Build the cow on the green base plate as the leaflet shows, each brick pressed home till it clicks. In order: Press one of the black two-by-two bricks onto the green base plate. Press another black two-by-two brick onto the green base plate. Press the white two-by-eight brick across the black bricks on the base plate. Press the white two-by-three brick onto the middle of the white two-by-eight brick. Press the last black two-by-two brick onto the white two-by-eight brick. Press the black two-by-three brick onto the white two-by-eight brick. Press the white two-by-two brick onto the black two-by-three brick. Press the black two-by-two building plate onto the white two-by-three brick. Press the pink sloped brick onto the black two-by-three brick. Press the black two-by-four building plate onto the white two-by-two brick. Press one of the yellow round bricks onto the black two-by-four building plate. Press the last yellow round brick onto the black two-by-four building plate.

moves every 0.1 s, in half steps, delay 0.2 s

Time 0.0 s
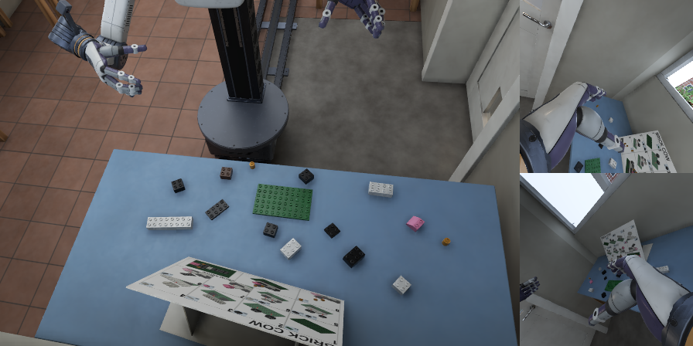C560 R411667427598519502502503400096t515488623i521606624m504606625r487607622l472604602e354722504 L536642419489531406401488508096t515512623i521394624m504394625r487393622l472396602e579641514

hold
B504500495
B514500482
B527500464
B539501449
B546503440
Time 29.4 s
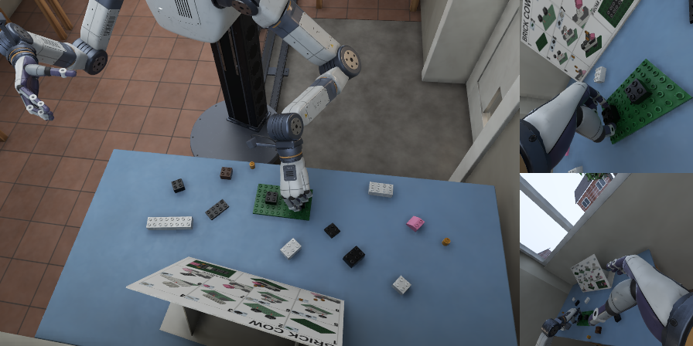C560 R364667410593519470469503405096t515488623i521606624m504606625r487607622l472604602e335722501 L505747370530595493517502599022t513479624i515429625m507455563r490457556l478458551e541716464

L500474500i500497500m500500506l500501503
L500466500m500501505r500500504l500500503
L500466500r500500502l500500502
L500472500t500500501m500500502r500500502
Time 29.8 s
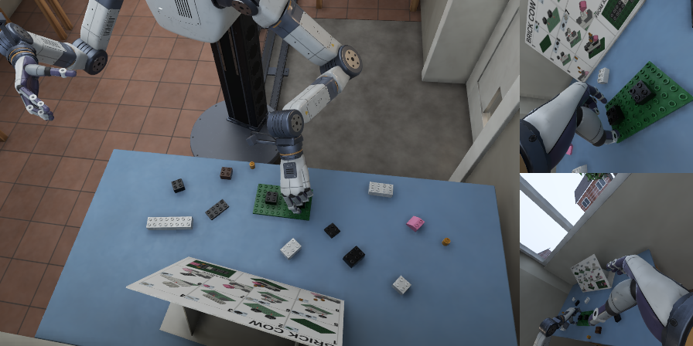C560 R364667410593519470469503405096t515488623i521606624m504606625r487607622l472604602e335722501 L506742369531595493517502599041t515492624i515415625m507456571r490460563l478460556e542716463

hold
L500496500r500500501l501500501
Lr500500501
hold
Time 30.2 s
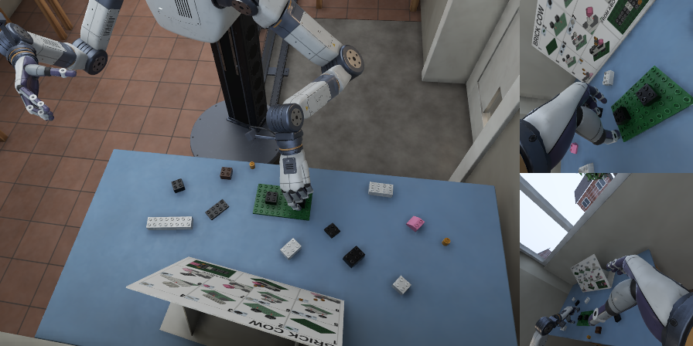C560 R364667410593519470469503405096t515488623i521606624m504606625r487607622l472604602e335722501 L506738370531595493517502599041t515492625i515415625m507456574r490460566l479460559e542714461

Ll500501501
Lt500502500i501497500m499500504
Lt500508500i503490501m498495522
Lt500515500i506484500m498472544
Lt500517499i506484499m501449544
Lt500512498i504492499m503448527
Li503496499m501464507
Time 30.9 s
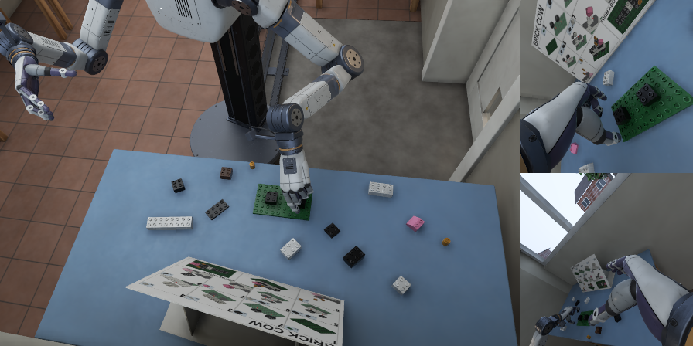C560 R364667410593519470469503405096t515488623i521606624m504606625r487607622l472604602e335722501 L506738369531595493517502599058t515500625i519403626m505451599r490460566l478461560e542714461

Lm500483500
hold
L496500499t500495501i500505501m500505499
L480498496499500504500t500489501i500512501m500511499
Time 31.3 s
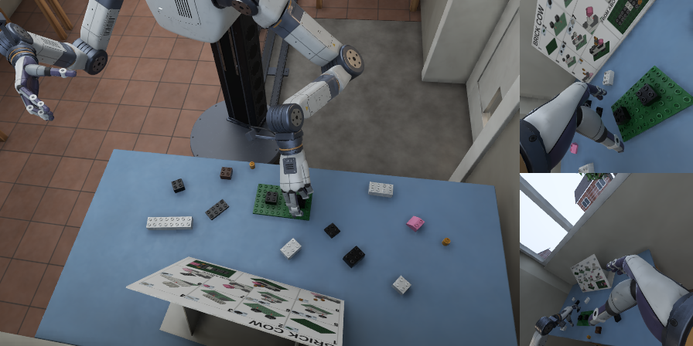C560 R364667410593519470469503405096t515488623i521606624m504606625r487607622l472604602e335722501 L506738369531595493517502599096t515512623i524394624m507396626r490460566l478461560e542714461

L458496493499500511500t500485501i500514501m500511500
L430496491501498516500t500487500i500512500m500512500
L410496487500496519500t500488500i500512500m500512500
L400496484499496521500t500494500i500510500m500511500
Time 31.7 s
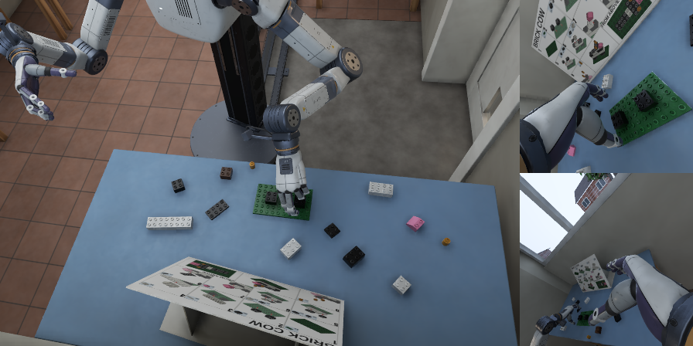C560 R364667410593520470469503405096t515488623i521606624m504606625r487607622l472604602e335722501 L501737369527596493517503599081t515501624i524406625m506405625r490460566l478461560e541715459

L396496483499496523500t500494500i500504500m500505500
L398494484501496523500m500501500
L398494484501496523500t501488499i500504499m500504499r500500498l500499498
L398496484499496523500t500498500i500502500m500502500r500500499l501500500
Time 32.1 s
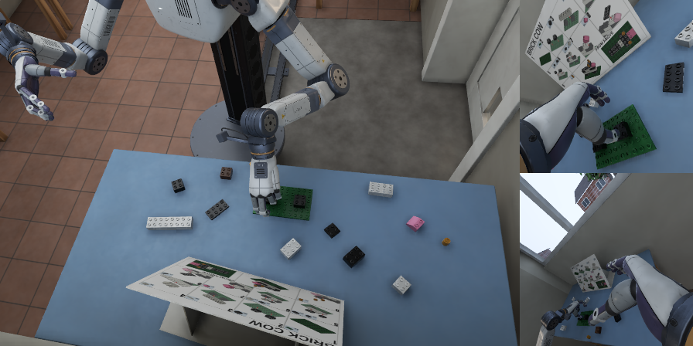C560 R364668410593520470469503405096t515488623i521606624m504606625r487607622l472604602e335722501 L480736366512599493513505599058t515490624i524418626m506417625r490460566l478461560e530721450

L396496485499496523500t500491499i500506499m500506499r500500498l501500498
L398496484499496523500t499505500i500499500m500499500r500500501l500500501
L398496484499496523500l500500501
L398496484499496523500m500497501
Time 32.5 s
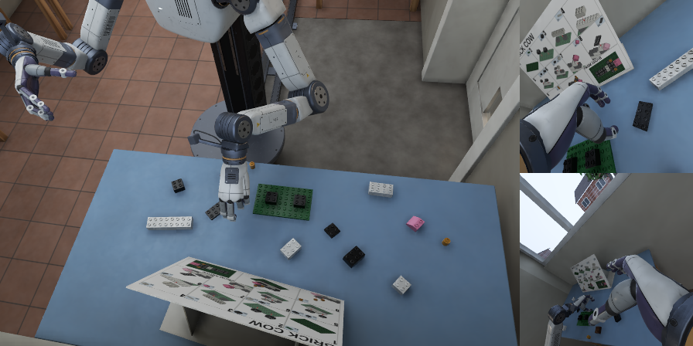C560 R364667410593520470469503405096t515488623i521606624m504606625r487607622l472604602e335722501 L457735363496600493509507599047t515483624i524421625m506421625r490460565l479461559e514727442

L396496485499498523500
L396496485499498521500
L403498487500496521500
L427508490499496517500
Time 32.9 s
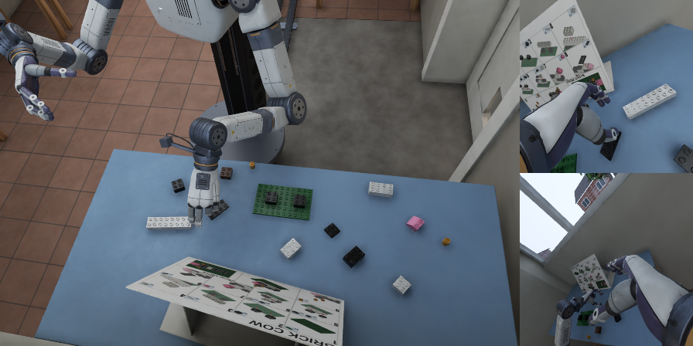C560 R364667410593520470469503405096t515488623i521606624m504606625r487607622l472604602e335722501 L434734359479598493505508600053t514487624i524419625m506419625r490460566l479461560e498731438

L458520493499498511500e478504505
L482516497
hold
hold
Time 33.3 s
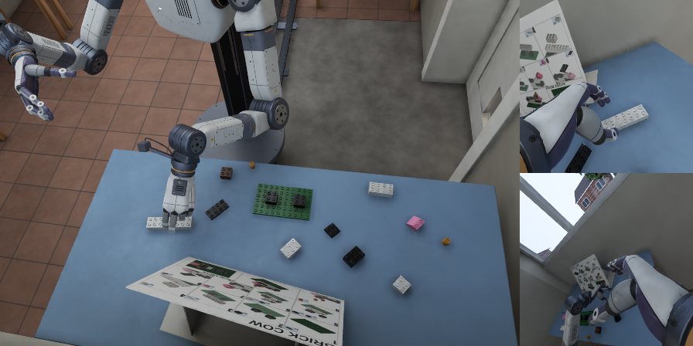C560 R364668410593519470469503405096t515488623i521606624m504606625r487607622l472604602e335722501 L418736357468595493502508600054t514488624i524419625m506419625r490460566l479461560e487732437

hold
hold
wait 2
L488518502t501494500i500505500m500505500
L478536503500502500500
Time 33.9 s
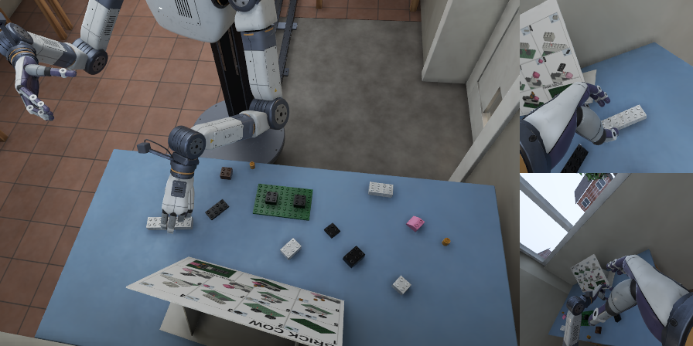C560 R364668410593519470469503405096t515488623i521606624m504606625r487607622l472604602e335722501 L418736357468594493502509600054t514488624i524419625m506419625r490460566l479461560e487732437

L480548502m500505500
L492548501t500496500i500504500m500505500
L498534501t500497500i500504500m500505500
L500516500t500497500i500504500m500505500
